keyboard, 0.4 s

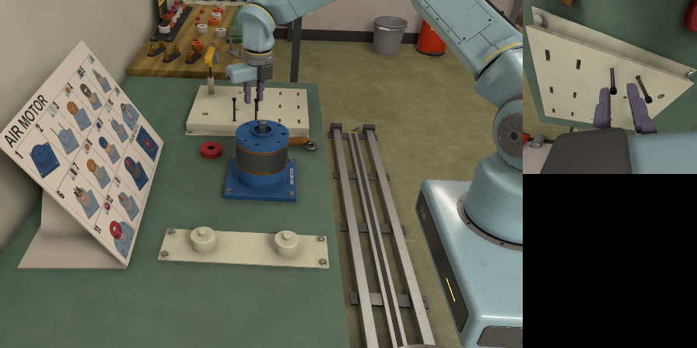R 1 504 1040, 0 100 0, -88 -1 -48, 22. Base. Camera 574, 1 58 81, 100 -2 0

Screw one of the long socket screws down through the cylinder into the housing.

> x21
